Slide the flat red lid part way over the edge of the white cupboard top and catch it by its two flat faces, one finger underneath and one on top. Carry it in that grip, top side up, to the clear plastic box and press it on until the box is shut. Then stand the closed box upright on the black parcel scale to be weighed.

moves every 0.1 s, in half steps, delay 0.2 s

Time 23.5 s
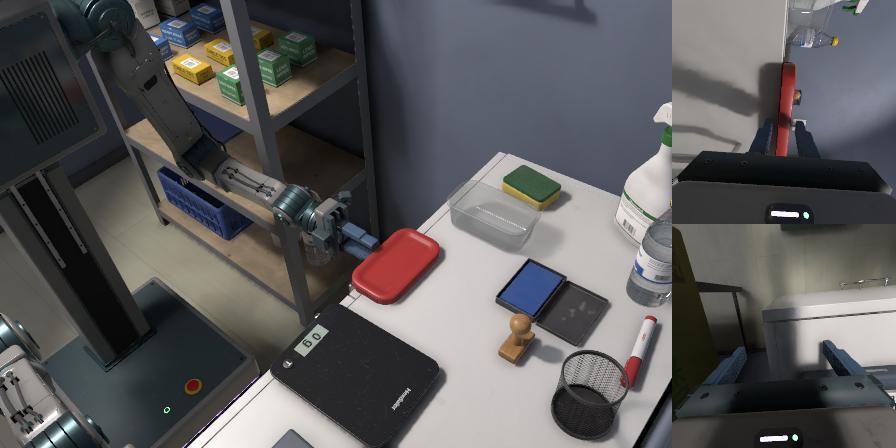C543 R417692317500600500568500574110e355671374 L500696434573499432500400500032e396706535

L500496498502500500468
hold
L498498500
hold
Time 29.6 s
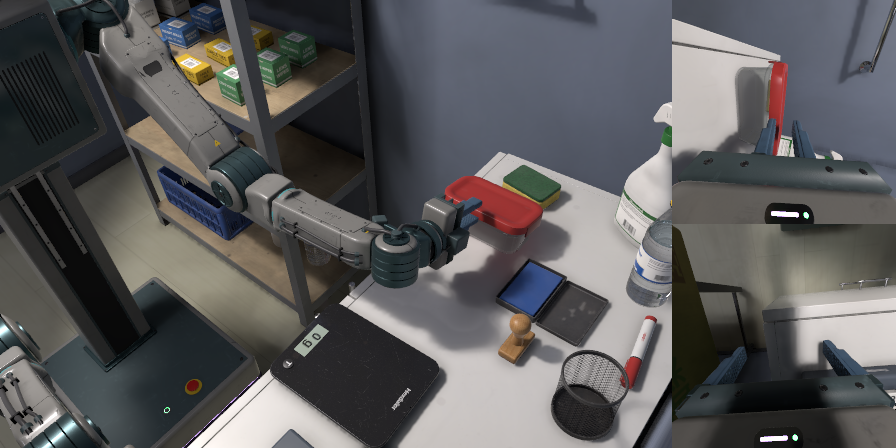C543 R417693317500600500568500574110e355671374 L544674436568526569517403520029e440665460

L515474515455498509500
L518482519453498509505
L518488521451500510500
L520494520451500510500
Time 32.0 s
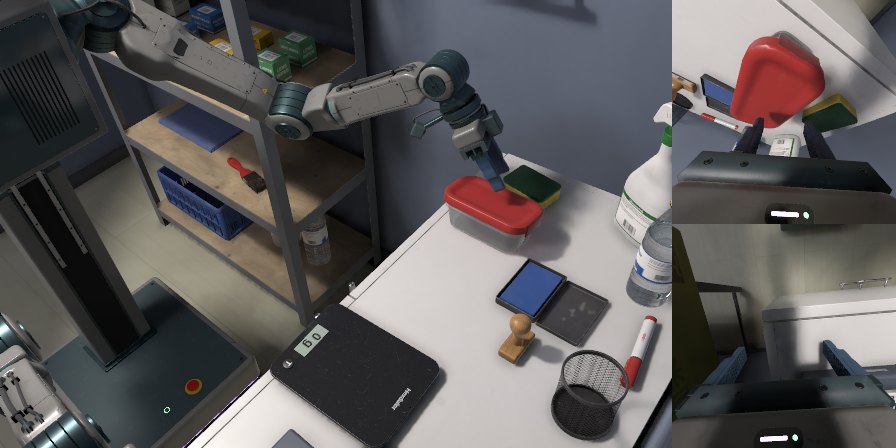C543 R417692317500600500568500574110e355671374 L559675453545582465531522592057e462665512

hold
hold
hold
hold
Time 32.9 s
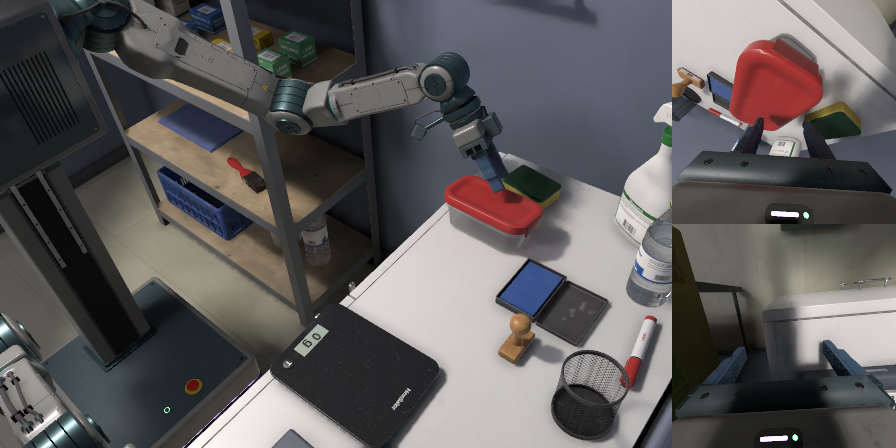C543 R417692317500600500568500574110e355671374 L560678454543580458532530590057e462666517

L480500483
L485506487
L491516494
L496526499
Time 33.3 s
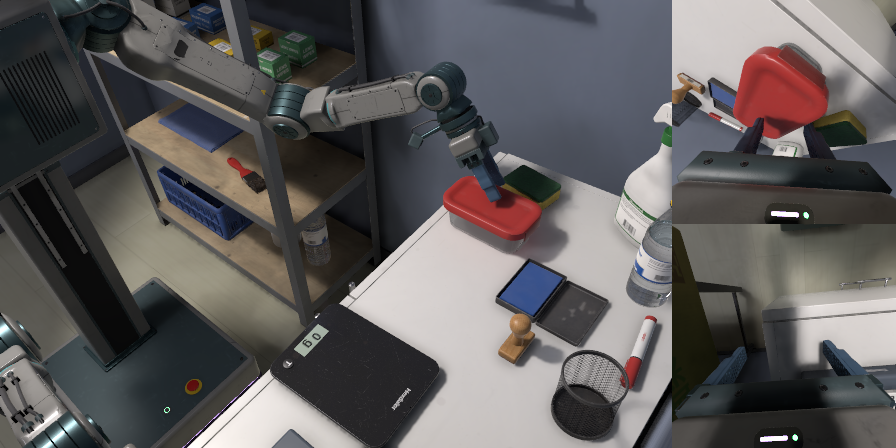C543 R417692317500600500568500574110e355671374 L558680451543580458532530590057e460668517

L498528502
L498520502
L498516502
L498498502
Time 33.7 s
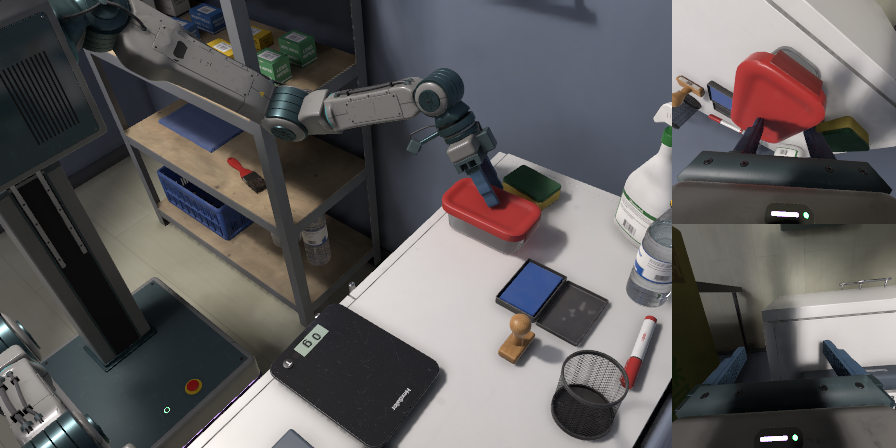C543 R417692317500600500568500574110e355671374 L557683451544579457532531590058e459669517

L498480500504502501507
L497474496508508498500
L496472491511514494515
L493476485510518490500
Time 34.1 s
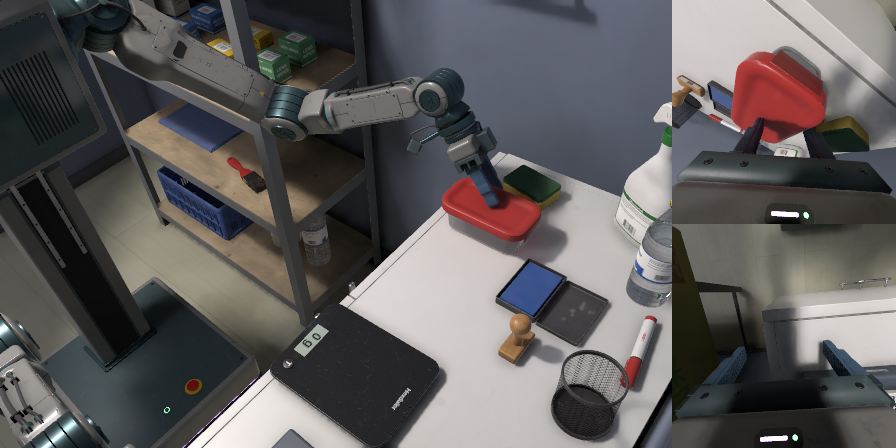C543 R417692317500600500568500574110e355671374 L557683451543579457532531590057e459669517

L493482483512520487509
L495488483512522487500
L497492482512522487508
L497494482512522489500
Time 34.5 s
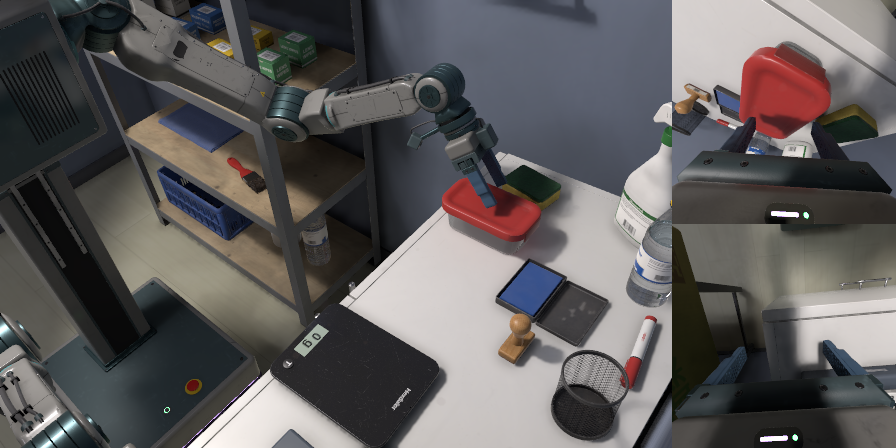C543 R417692317500600500568500574110e355671374 L557679448543580458542524588080e460668515

L495492483512522489507
L493492483512522487500
L492492481512522487508
L494492481512522487500
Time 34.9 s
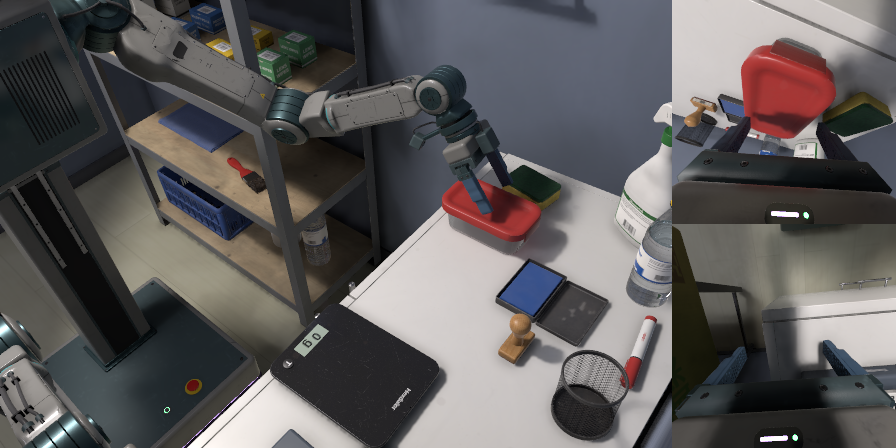C543 R417692317500600500568500574110e355671374 L557679446543580458553515583095e460668512

L495492483512522487507
L495492483512522489500
L495492485510520490500
L496492489509514492500
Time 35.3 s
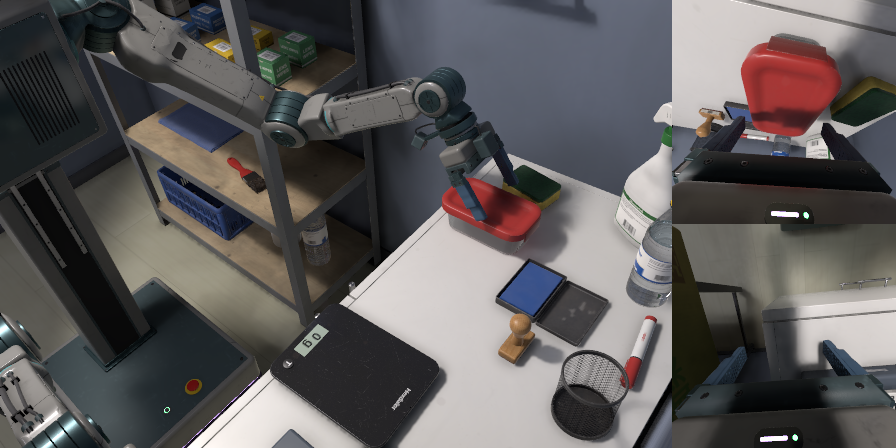C543 R417692317500600500568500574110e355671374 L556678443543580458564506577110e460668509

L495494493505508495500
hold
hold
hold
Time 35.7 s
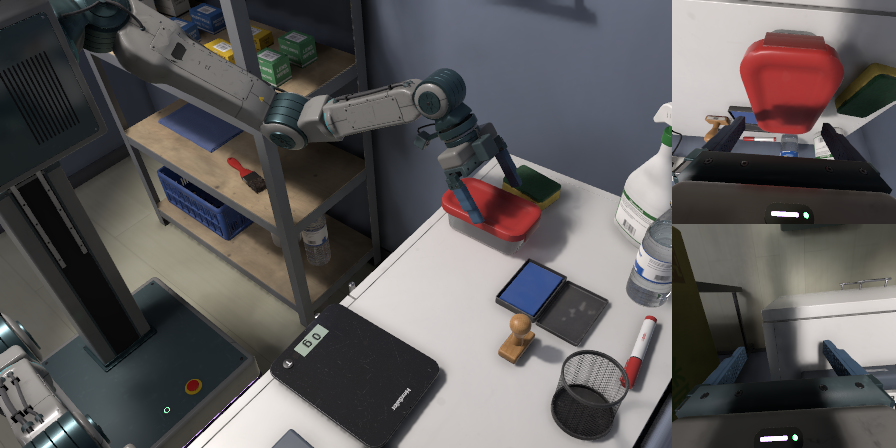C543 R417692317500600500568500574110e355671374 L556677441543580458570500572110e460668507

L498518502500498500500
L500538502
L501554504500496500500
L501554504500496500500
L498538502
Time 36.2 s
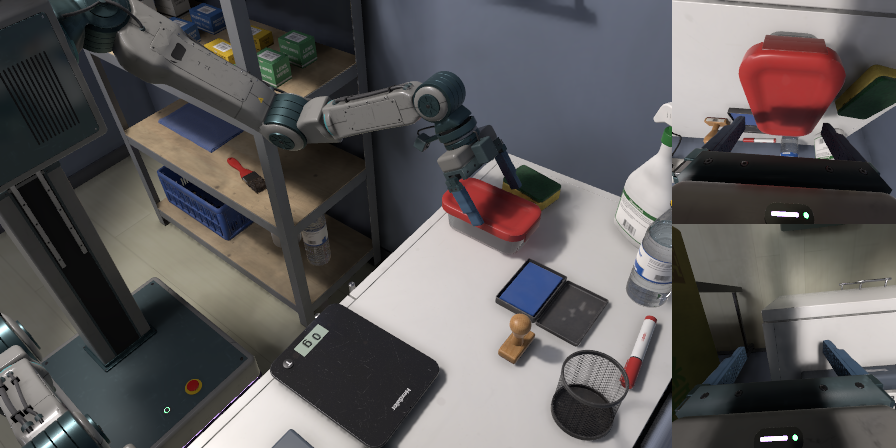C543 R417692317500600500568500574110e355671374 L556680441543580458569500572110e459668507

hold
hold
L496500501500498500480
hold
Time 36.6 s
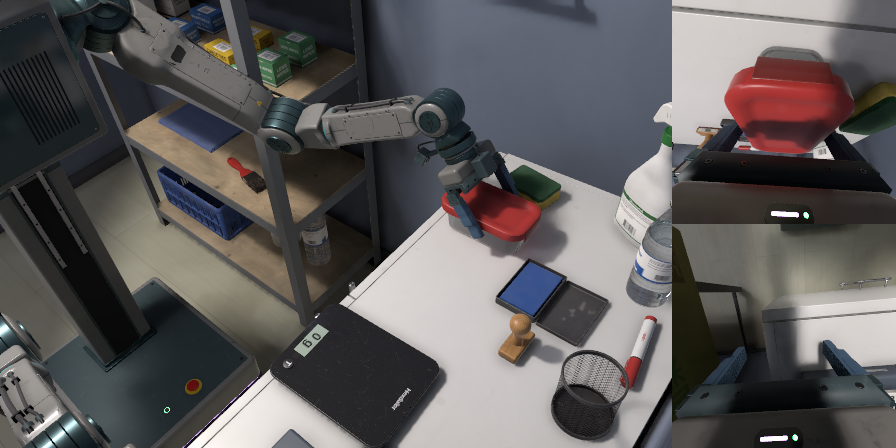C543 R417692317500600500568500574110e355671374 L556687441544580459568500573110e457671508

hold
hold
hold
hold
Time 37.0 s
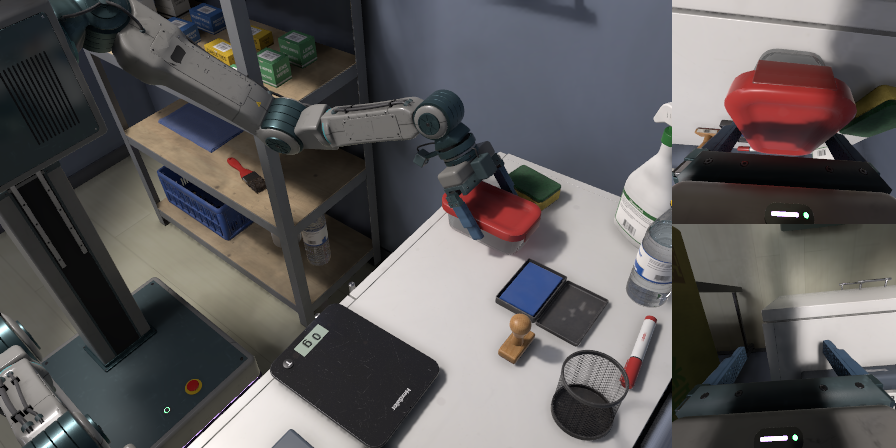C543 R417692317500600500568500574110e355671374 L556687442544580459568500574110e457671508

L496494499
L484480489
L466466474500500500490
L439458449
L416456425
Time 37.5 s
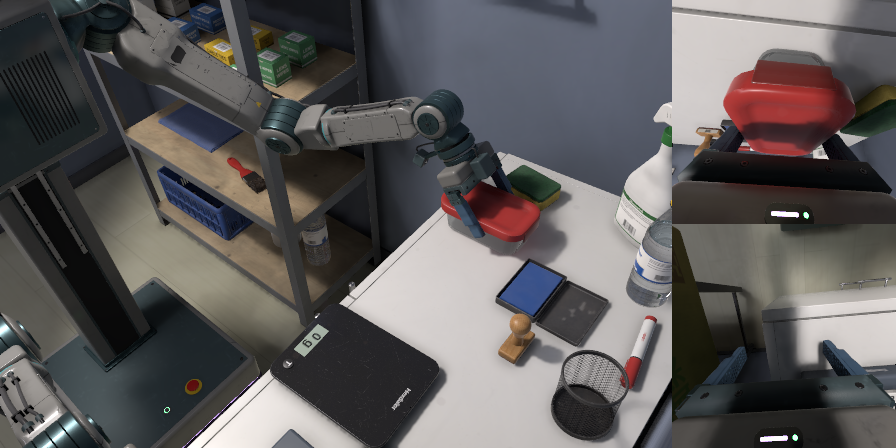C543 R417692317500600500568500574110e355671374 L556687441544580460568500574097e457671508

L401462403
L399466390
L401474381500498500500
L403478379
